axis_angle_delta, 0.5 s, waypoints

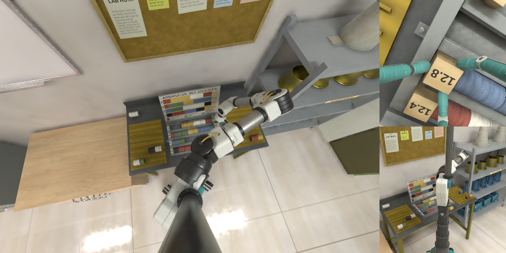R 65 -571 51, 0 1 -100, 71 70 1, 43, tips 0 -26 198, 26 14 199, -25 15 199. Base. Head -57 68. Camera 1 -61 1181, 21 -31 -93, -84 -55 0

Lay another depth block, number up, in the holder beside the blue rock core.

position: 0.1 0.0 -0.5; rotation: -0.96 0.05 0.27 0.1; gripper: 2.9; thumb: 0.0 0.3 -0.1; index: -1.2 -0.3 -0.3; middle: 1.1 -0.4 -0.3
base: 0.0 0.0 0.0
